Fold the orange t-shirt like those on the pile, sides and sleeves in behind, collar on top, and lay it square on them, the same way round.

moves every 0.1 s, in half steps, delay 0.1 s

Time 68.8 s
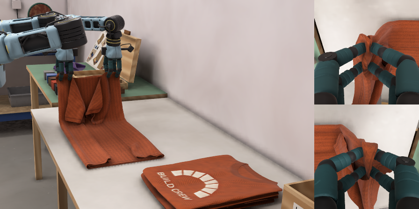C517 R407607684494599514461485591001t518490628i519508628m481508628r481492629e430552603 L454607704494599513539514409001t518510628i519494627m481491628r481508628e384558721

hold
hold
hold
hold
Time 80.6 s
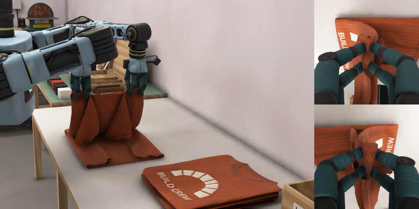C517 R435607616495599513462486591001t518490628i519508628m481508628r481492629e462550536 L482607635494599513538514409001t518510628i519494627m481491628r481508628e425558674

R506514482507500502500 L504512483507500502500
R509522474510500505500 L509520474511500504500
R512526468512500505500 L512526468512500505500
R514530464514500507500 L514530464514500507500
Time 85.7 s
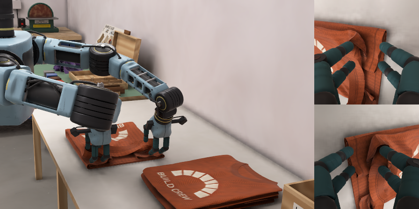C517 R454644575480586546466450579039t518472631i519528631m481528631r481472631e468575476 L501644595480586546534550421039t518528632i519472631m481472631r481528631e454575615

hold
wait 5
R503488500493498495500 L496488498495500497500
R506476500486500493500 L493476495486500493500
R510464502478500490500 L489464494478500490500
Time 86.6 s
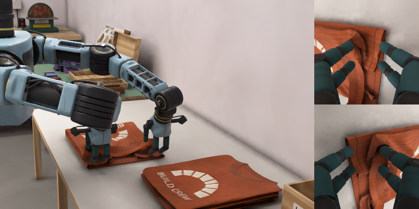C517 R455642574481588544465452581040t518472631i519528631m481528631r481472631e468574477 L501642594481588544535548419039t518528632i519472631m481472631r481528631e454573618

R508458506474500488500 L486458496472500489500
R506456510470500486500 L483456502468500488500
R504456517467500486500e520444575 L482456507467500486500
R498462525464500486500 L479460515467498486500
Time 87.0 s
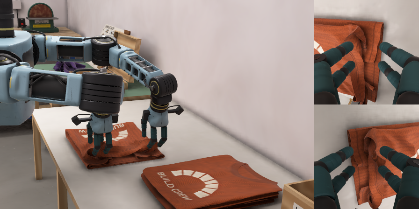C517 R457636575488595530463468587040t518472631i519528631m481528631r481472631e471567485 L499636593488595529537532413039t518528632i519472631m481472631r481528631e453567632

R493466532464500486500 L477464525465498487500
R487474537467500486500 L475472532465500487500
R485478541470500486500 L477478538468500488500
R484484540473500487500 L477484538472500489500
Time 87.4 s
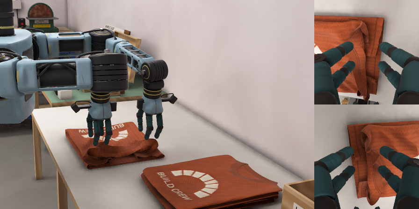C517 R456632580494599513461486591040t518472631i519528631m481528631r481472631e473561497 L496632597495599513539514409039t518528632i519472631m481472631r481528631e450565644

R484490537475500490500 L480490538477500491500
R485494534479500491500 L482494534479500491500
R483498533482500492500 L483498533482500494500
R482504534482500492500 L482504534482500494500
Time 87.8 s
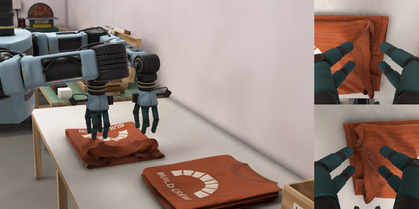C517 R454630586500600498461502592040t518472631i519528631m481528631r481472631e471557516 L493630603501600498539498408039t518528632i519472631m481472631r481528631e441565660

R482508537482500492500 L482508537481500493500
R482516537481500490500 L482514537478500490500
R482522534478500490500 L483522536477500488500
R484530530477500488500 L484530530475500490500
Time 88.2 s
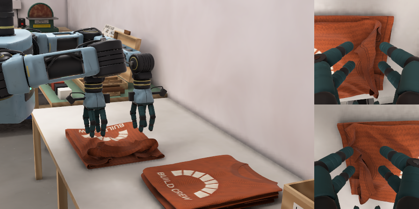C517 R451632592505599486461515591040t518472631i519528631m481528631r481472631e467558528 L490632609506599486539485409039t518528632i519472631m481472631r481528631e432568669

R487536525475500490500e460514579 L487536525475500490500
R490540516477500488500e462522569 L490540516477500491500
R494542511478498490500e467536557 L492544512478500490500
R494542505481498490500e474546543 L495542507479500491500
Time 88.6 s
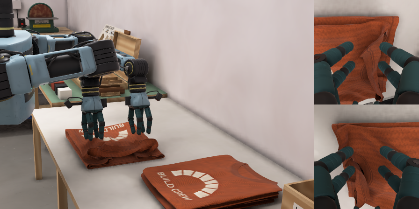C517 R449639596511596473462530588040t518472631i519528631m481528631r481472631e461562540 L489639612511596473538471412039t518528632i519472631m481472631r481528631e425573675

R497540503485500492500e481550533 L497538503482500492500
R497528500489500494500e487536519 L497526500
L499514498
hold
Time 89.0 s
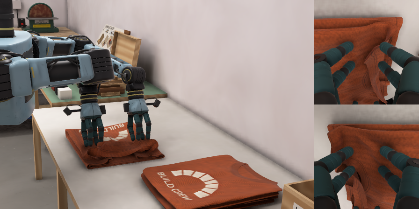C517 R449644596515593465463537585040t518472631i519528631m481528631r481472631e459568545 L489644613515593466537463415039t518528632i519472631m481472631r481528631e421576677

hold
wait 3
R499498496 L499498496
hold
hold
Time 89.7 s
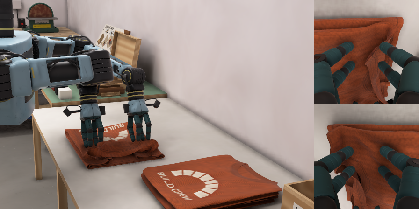C517 R449644596515593465463538585040t518472631i519528631m481528631r481472631e459568544 L489644613515593466537463415039t518528632i519472631m481472631r481528631e422576677

hold
R500500497
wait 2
R502500487 L502500487
R507502478 L506502476
R511502470 L511504467
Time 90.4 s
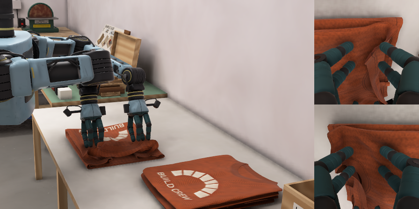C517 R450644595515593465463538585040t518472631i519528631m481528631r481472631e460568543 L489644612515593466537463415039t518528632i519472631m481472631r481528631e423576676

R515504466 L513504465
R514504464 L513504465
R513504465 L513502465
R513504465 L513502465
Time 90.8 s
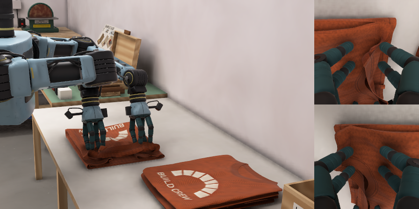C517 R452645590515593466463537585040t518472631i519528631m481528631r481472631e463567539 L491645607515593466537463415039t518528632i519472631m481472631r481528631e427577673

R514502467 L513502465
R514502464 L511502464
R516502463 L513502463
R514502461 L514500461
